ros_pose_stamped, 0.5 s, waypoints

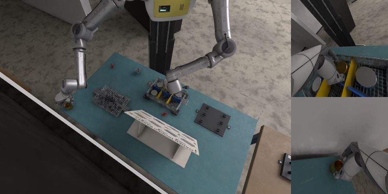R 477 -780 877, 0 0 -100, 15 -99 0, 24, tips 14 22 134, 16 78 135, 7 47 78, -11 43 70. L 440 -34 882, 0 0 -100, 99 10 0, 23, tips 14 -23 134, 17 -75 135, 7 -48 68, -11 -46 60. Base. Camera 1017 -243 1843, -49 3 -87, 11 99 -3
right_pose: {position: {x: 0.4770, y: -0.7800, z: 0.8774}, orientation: {x: -0.997, y: -0.076, z: 0.001, w: 0.001}}
right_gripper: {position: 0.0236}
right_thumb: {thumb_x: 0.0139, thumb_y: 0.0225, thumb_z: 0.1342}
right_index: {index_x: 0.0160, index_y: 0.0777, index_z: 0.1355}
right_middle: {middle_x: 0.0067, middle_y: 0.0469, middle_z: 0.0784}
right_ring: {ring_x: -0.0108, ring_y: 0.0434, ring_z: 0.0696}
left_pose: {position: {x: 0.4399, y: -0.0337, z: 0.8820}, orientation: {x: 0.670, y: 0.742, z: 0.001, w: 0.002}}
left_gripper: {position: 0.0228}
left_thumb: {thumb_x: 0.0140, thumb_y: -0.0227, thumb_z: 0.1338}
left_index: {index_x: 0.0173, index_y: -0.0751, index_z: 0.1350}
left_middle: {middle_x: 0.0072, middle_y: -0.0483, middle_z: 0.0678}
left_ring: {ring_x: -0.0107, ring_y: -0.0463, ring_z: 0.0598}
base: {forward: 0.0000, left: 0.0000, turn_left: 0.000}

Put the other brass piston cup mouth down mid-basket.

right_pose: {position: {x: 0.4699, y: -0.7390, z: 0.9146}, orientation: {x: -0.994, y: -0.095, z: -0.032, w: 0.032}}
right_gripper: {position: 0.0079}
right_thumb: {thumb_x: 0.0170, thumb_y: 0.0585, thumb_z: 0.1222}
right_index: {index_x: 0.0216, index_y: 0.0413, index_z: 0.1224}
right_middle: {middle_x: 0.0068, middle_y: 0.0469, middle_z: 0.0722}
right_ring: {ring_x: -0.0108, ring_y: 0.0440, ring_z: 0.0638}
left_pose: {position: {x: 0.4409, y: -0.0332, z: 0.8816}, orientation: {x: 0.669, y: 0.743, z: 0.005, w: 0.002}}
left_gripper: {position: 0.0249}
left_thumb: {thumb_x: 0.0140, thumb_y: -0.0217, thumb_z: 0.1338}
left_index: {index_x: 0.0173, index_y: -0.0762, index_z: 0.1351}
left_middle: {middle_x: 0.0072, middle_y: -0.0484, middle_z: 0.0678}
left_ring: {ring_x: -0.0106, ring_y: -0.0455, ring_z: 0.0604}
base: {forward: 0.0001, left: 0.0000, turn_left: 0.000}
